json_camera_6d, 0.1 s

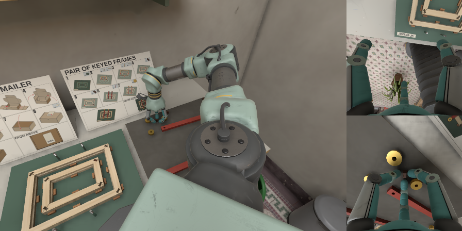R -82 20 826, 0 72 70, 81 -40 42, 19, tips 0 -18 147, 16 9 147, -15 8 147. L -418 234 246, 0 72 70, 42 -63 65, 142, tips 0 82 147, 71 -41 147, -71 -41 147. Base. Head -65 44. Camera 620, 0 -71 -70
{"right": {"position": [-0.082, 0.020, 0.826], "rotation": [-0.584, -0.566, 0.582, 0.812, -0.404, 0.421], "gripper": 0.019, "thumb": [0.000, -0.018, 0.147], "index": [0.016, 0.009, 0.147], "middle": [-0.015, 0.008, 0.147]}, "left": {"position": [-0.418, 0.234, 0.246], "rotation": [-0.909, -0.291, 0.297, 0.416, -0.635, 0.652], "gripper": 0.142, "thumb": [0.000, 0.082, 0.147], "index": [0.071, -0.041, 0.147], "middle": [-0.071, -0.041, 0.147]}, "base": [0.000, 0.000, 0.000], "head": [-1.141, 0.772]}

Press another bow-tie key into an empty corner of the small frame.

{"right": {"position": [-0.082, 0.020, 0.826], "rotation": [-0.584, -0.566, 0.582, 0.812, -0.404, 0.421], "gripper": 0.011, "thumb": [0.000, -0.013, 0.147], "index": [0.011, 0.007, 0.147], "middle": [-0.010, 0.006, 0.147]}, "left": {"position": [-0.418, 0.234, 0.246], "rotation": [-0.910, -0.292, 0.296, 0.416, -0.635, 0.651], "gripper": 0.142, "thumb": [0.000, 0.082, 0.147], "index": [0.071, -0.041, 0.147], "middle": [-0.071, -0.041, 0.147]}, "base": [0.000, 0.000, 0.000], "head": [-1.141, 0.772]}
